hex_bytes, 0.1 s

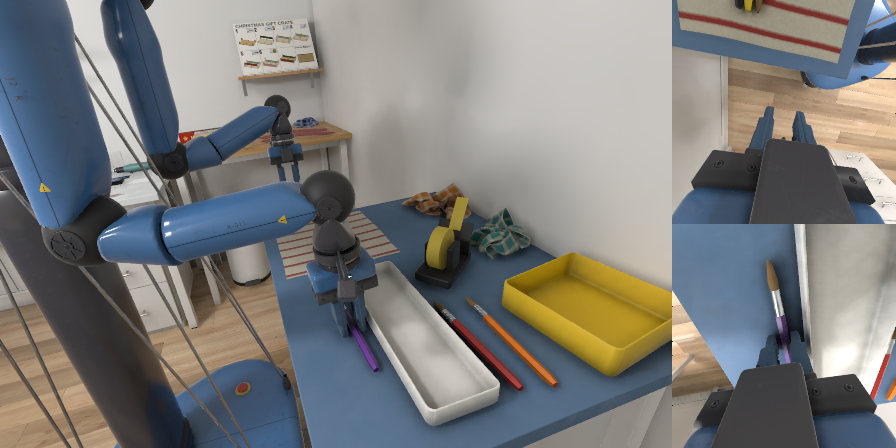R -13 383 434, 7 100 2, 95 -7 30, 20. L -166 315 967, 4 98 -17, -96 -1 -28, 29. Base. Camera 397, -4 42 91, 100 10 0

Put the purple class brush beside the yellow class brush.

7FF801804800800800EC2800800800800800800B03800800800
